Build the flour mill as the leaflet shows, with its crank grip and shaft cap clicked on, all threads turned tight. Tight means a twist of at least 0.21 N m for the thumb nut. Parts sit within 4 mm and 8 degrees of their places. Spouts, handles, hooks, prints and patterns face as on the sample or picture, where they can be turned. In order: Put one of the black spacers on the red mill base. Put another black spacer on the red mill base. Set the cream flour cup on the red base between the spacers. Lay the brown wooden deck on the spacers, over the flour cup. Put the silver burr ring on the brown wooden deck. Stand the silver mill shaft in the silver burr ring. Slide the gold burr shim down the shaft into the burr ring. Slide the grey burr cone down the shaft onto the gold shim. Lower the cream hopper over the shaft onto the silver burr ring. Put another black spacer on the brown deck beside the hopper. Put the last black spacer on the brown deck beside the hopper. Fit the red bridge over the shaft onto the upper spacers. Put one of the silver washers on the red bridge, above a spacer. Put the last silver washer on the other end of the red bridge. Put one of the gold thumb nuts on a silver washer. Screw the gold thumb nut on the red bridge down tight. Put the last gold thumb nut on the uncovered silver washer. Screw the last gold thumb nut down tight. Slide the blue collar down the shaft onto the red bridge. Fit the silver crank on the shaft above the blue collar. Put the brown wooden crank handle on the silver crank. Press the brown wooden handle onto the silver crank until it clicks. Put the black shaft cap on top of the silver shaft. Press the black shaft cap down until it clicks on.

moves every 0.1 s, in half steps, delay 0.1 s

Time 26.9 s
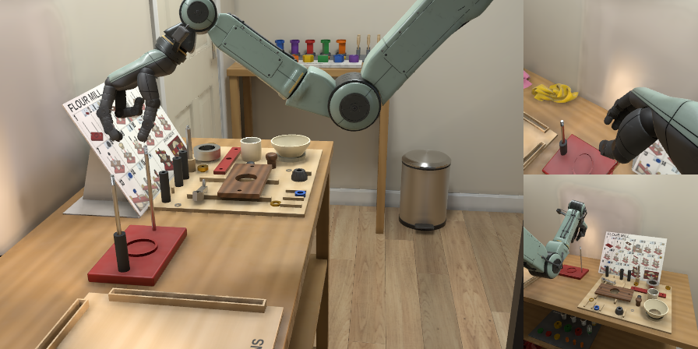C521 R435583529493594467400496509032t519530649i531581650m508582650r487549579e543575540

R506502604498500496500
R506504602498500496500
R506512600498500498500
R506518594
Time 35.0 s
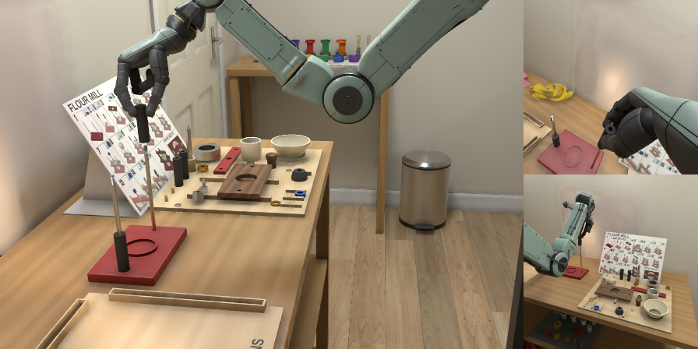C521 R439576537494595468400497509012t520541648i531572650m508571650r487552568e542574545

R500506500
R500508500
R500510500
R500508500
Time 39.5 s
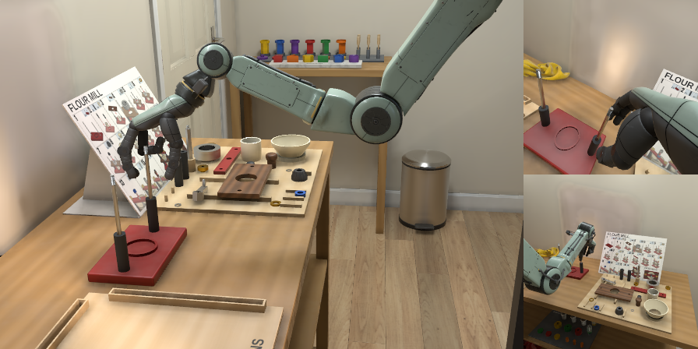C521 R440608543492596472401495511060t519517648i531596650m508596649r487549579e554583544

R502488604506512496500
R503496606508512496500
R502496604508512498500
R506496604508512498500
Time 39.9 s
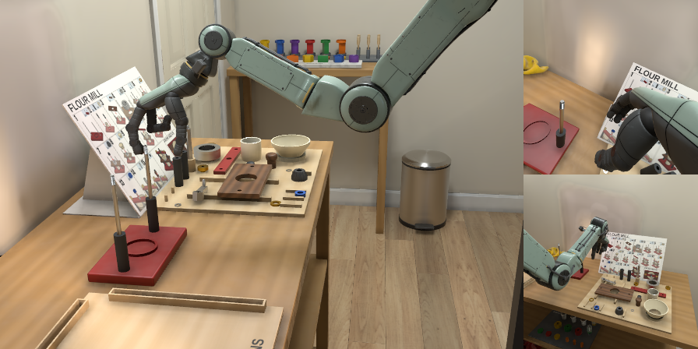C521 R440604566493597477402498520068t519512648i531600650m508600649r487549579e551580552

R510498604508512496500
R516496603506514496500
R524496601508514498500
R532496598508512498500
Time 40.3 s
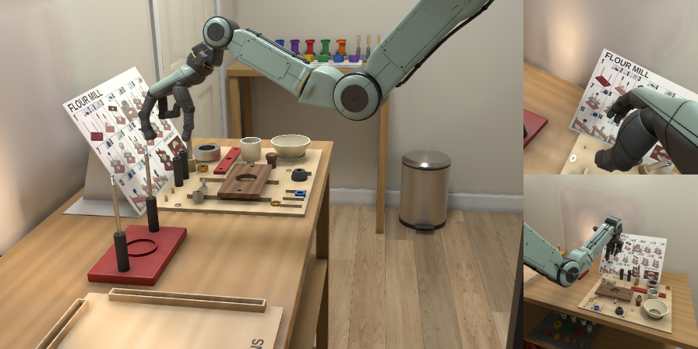C521 R443603589494598482404500529069t519512648i531600650m508600649r487549579e550576560

R540496596508512496500
R548496593508514496500
R554498589508514496500
R561498584508512496500
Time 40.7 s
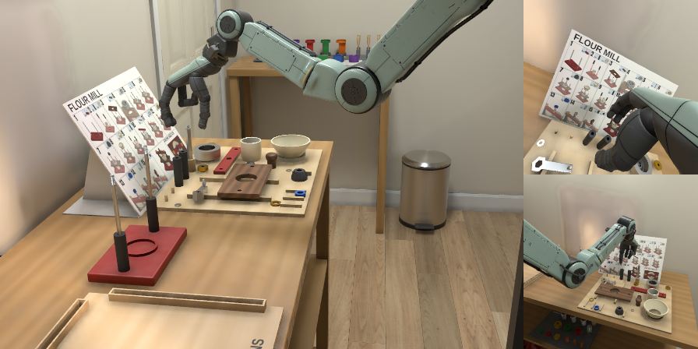C521 R452602611495599487408500538069t519512648i531600650m508600649r487549579e552575568

R567496580508512498500
R571496578508514498500
R573498574508514496500
R570500570506512496500
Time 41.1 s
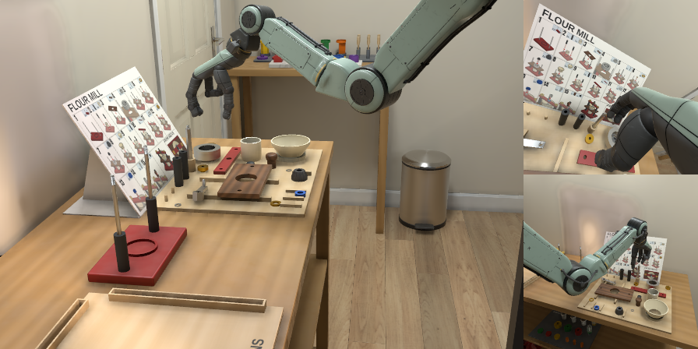C521 R466602630496600493412500547069t519512648i531600650m508600649r487549579e559577573

R568508568506510496500
R562522560506510496500
R551536549506508496500
R536548536504506498500
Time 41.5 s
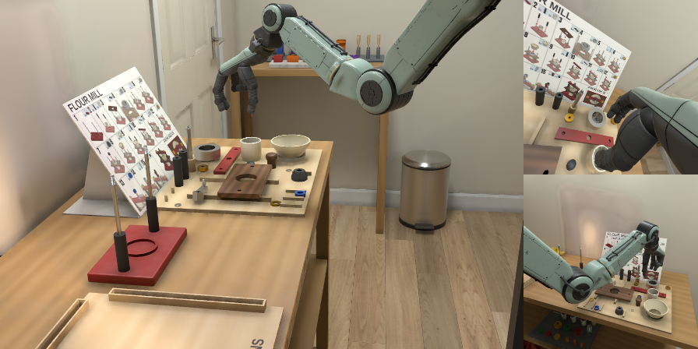C521 R482604645499600498416500555069t519512648i531600650m508600649r487549579e566579576

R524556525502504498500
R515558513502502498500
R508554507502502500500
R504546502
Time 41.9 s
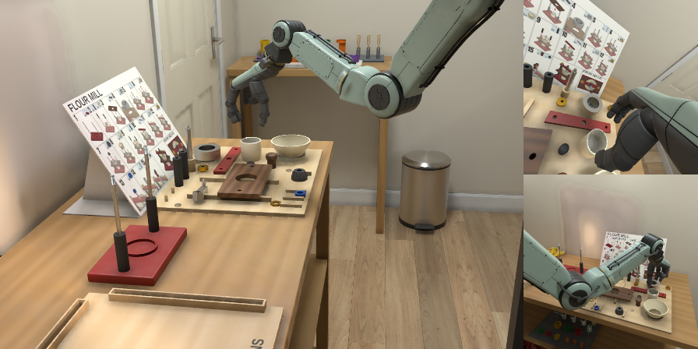C521 R488616651500600499418501557069t519512648i531600650m508600649r487549579e570581576

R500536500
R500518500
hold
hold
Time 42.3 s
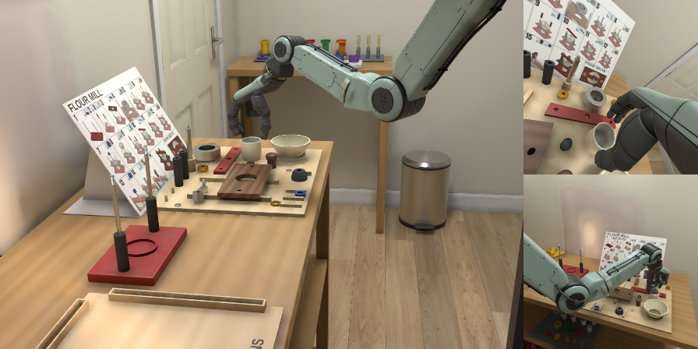C521 R488624651500600500418500558069t519512648i531600650m508600649r487549579e571583574

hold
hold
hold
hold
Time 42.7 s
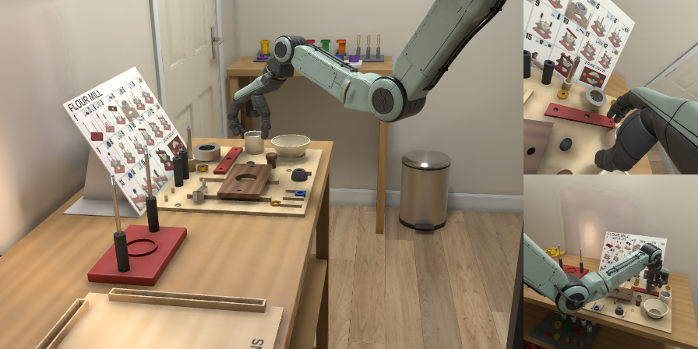C521 R488623651500600500419500558069t519512648i531600650m508600649r487549579e571583574

hold
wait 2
R501494510500508500500
R501488524500516500500
R504484538500524500500
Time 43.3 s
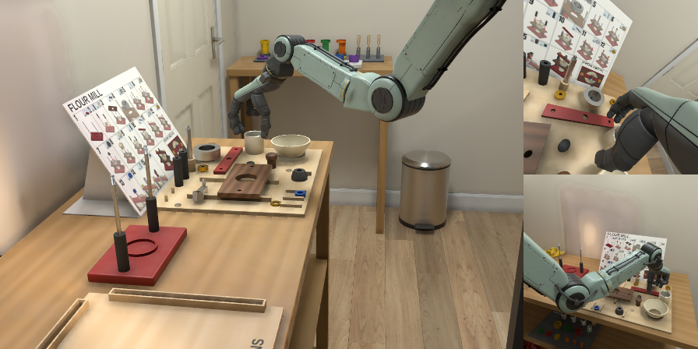C521 R488623653500600500421500561069t519512648i531600650m508600649r487549579e571583574

R507486548500532500500
R507492550500534500500
R507498548502532500500
R504512532502520500500
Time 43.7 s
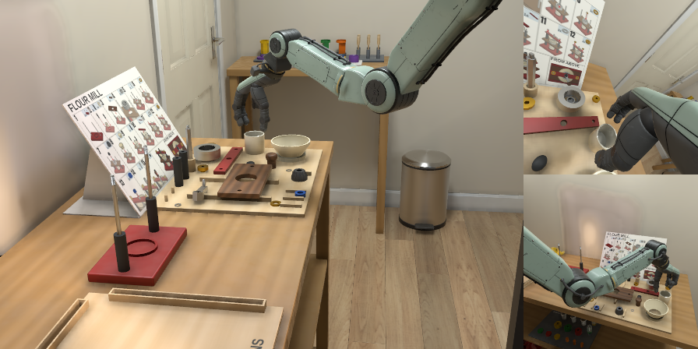C521 R490620663500600499438500578069t519512648i531600650m508600649r487549579e568579578

R501522512502508500500
R500518502
hold
R500500500500500500500
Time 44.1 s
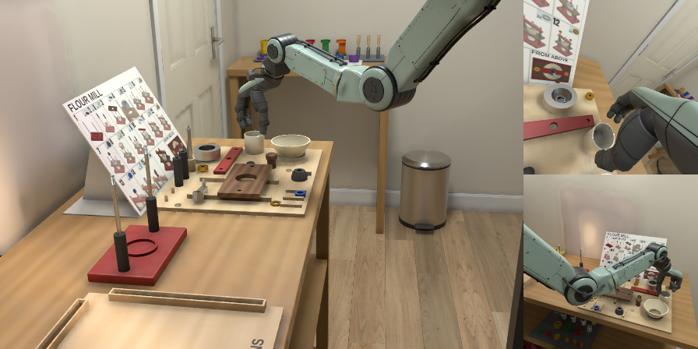C521 R490624666500600500443500582069t519512648i531600650m508600649r487549579e567578580

hold
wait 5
R500510498
R500520498
R500528500
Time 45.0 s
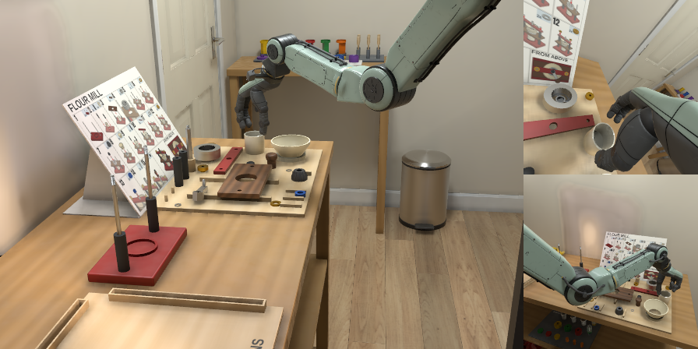C521 R490624666500600500443500582069t519512648i531600650m508600649r487549579e567578579

R500528500
R502524500
R502520500
R500510500
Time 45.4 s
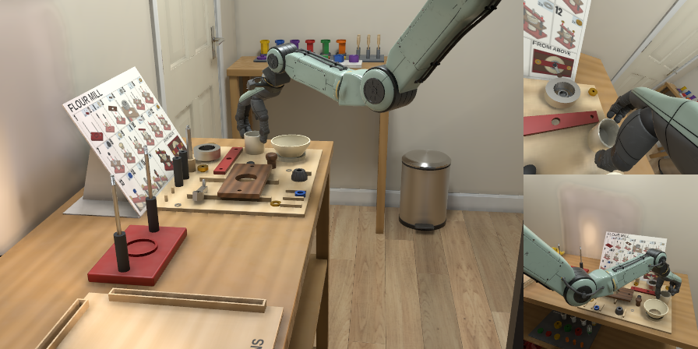C521 R490630666500600500443500582069t519512648i531600650m508600649r487549579e568579579

hold
hold
R500500500t500504500i500498500m500499500
Rt500507500i500495500m500495500
Ri500495500
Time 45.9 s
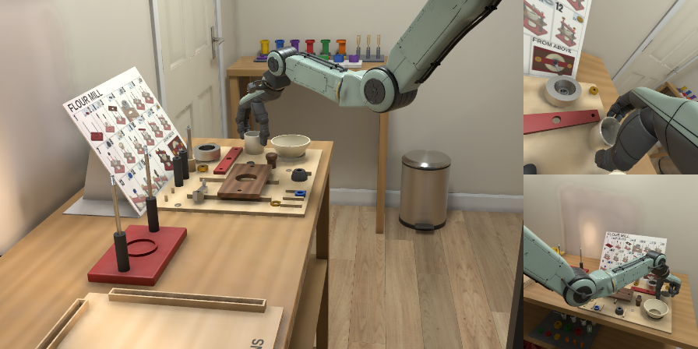C521 R490632666500600500443500582066t519514648i531599650m508600649r487549579e568579579

Rt500504500i500495500m500495500
Rt500504500i500495500m500496500
Ri500495500m500496500
Rt500503500i500495500m500496500
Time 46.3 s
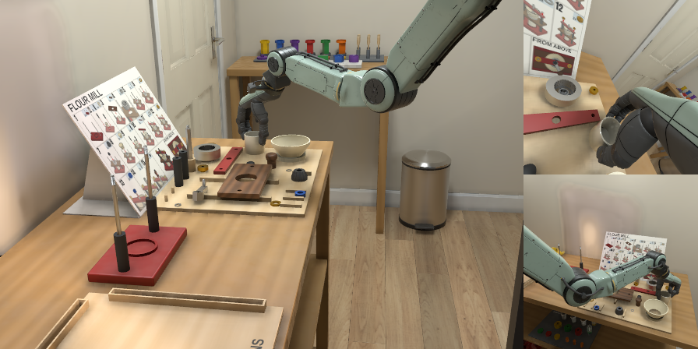C521 R490632666500600500443500582053t519520648i531592650m508593649r487549579e568579579

Rt500501500i500499500m500499500
Rt501507500i500498500m500498500r500500498
Rt501512498i500496499m500496499r500500496
Rt501513498i499495499
Rt501513498i499492499m500493499r500500497
Rr500500497
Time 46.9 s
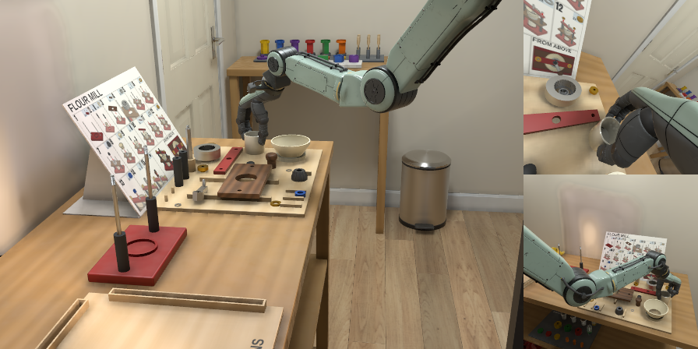C521 R490632666500600500443500582051t520522648i531591650m508592650r487549576e568579579

Rr500500497
Rr500501497
R500498500t500513498r500501497
R500482500
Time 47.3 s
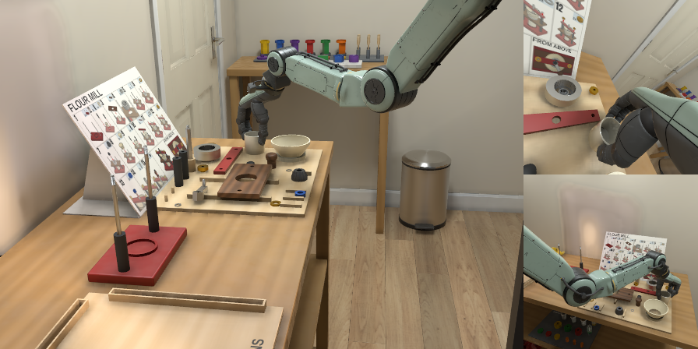C521 R490632666500600500443500582051t520522648i531591650m508592650r487549572e568579579

R498462498r500501497
R494432492
R487410483
R470410462r500501499
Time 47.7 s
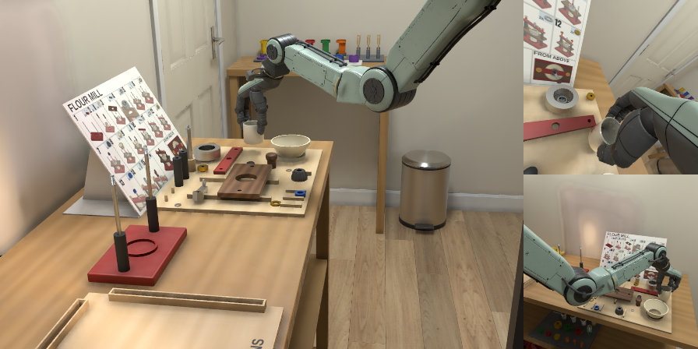C521 R489621665500600500443500582050t519522648i531591650m508592650r487550569e567578579

R454424443
R443444427
R437458420
R435464416
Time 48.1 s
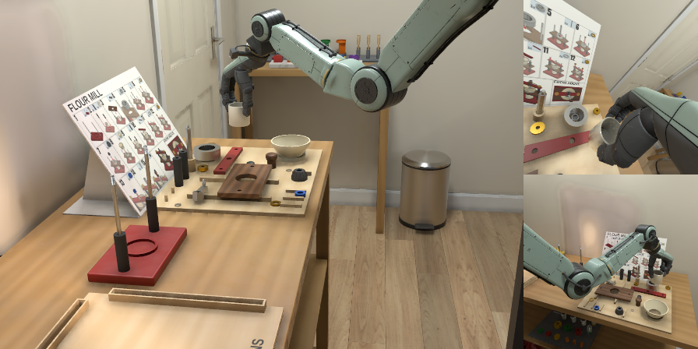C521 R479606651500600500443500582050t519522648i531591650m508592650r487551568e562577576

R435464416
R437466418
R439466418
R441464413
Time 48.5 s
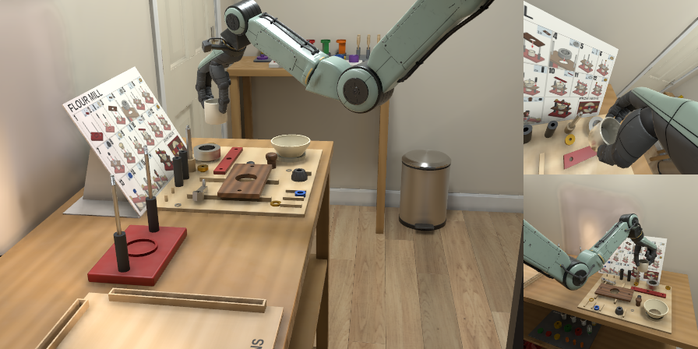C521 R465598633500600500443500582050t519522648i531591650m508592650r487551568e553575569

R443464413
R446466411
R452466409
R456464407
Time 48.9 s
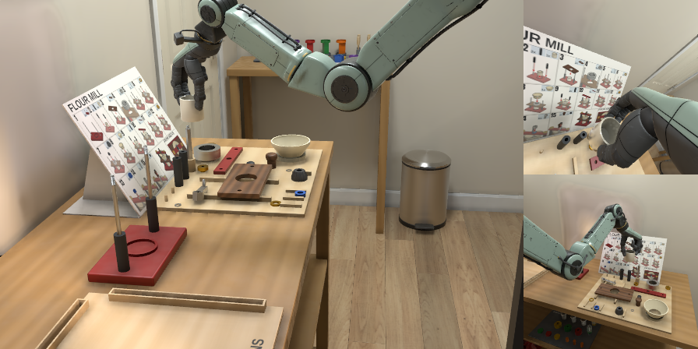C521 R452591613500600500443500582050t519522648i531591650m508592650r487551568e545572561

R460464404
R464464402
R468466400
R474466399
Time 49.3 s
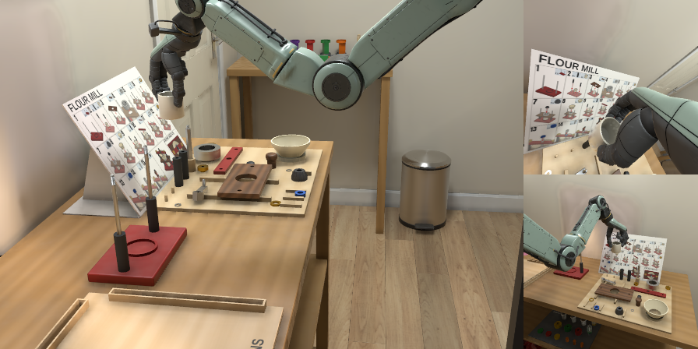C521 R443583592500600500443500582050t519522648i531591650m508592650r487551568e538569552

R478466399
R484466399
R488466397
R490468396
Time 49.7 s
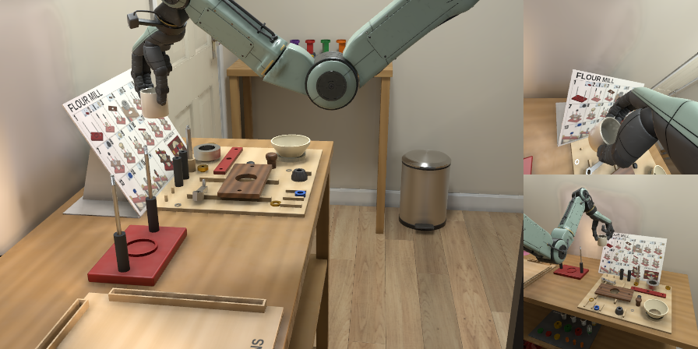C521 R439575569500600500443500582050t519522648i531591650m508592650r487551568e532565541

R494470396
R496476398
R496486400
R496500406
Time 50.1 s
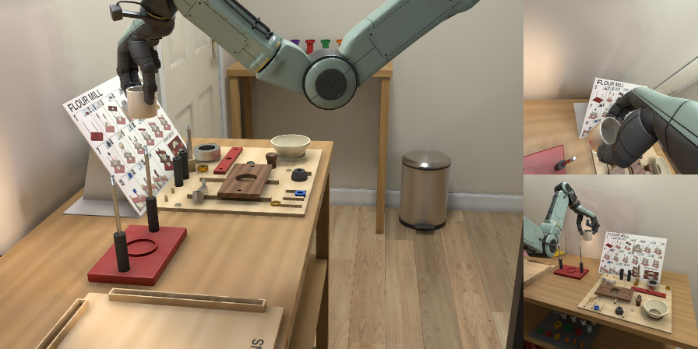C521 R437570546500600500443500582050t519522648i531591650m508592650r487551568e529562529

R495512412t502513498i499493499m499493498
R495526422
R496538432
R499550446
